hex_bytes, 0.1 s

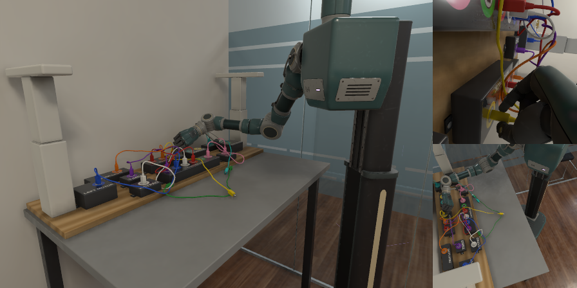R -202 322 1206, -79 60 10, -17 -5 -98, 4, tips 8 35 123, 15 62 126, 6 45 63, -11 43 56, -22 41 51. Base. Camera 402, 0 23 97, 100 1 0

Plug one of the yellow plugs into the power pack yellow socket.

77480F72A800800800DDC82078A80280184F7F08017E78288037F88228077E681C800800800
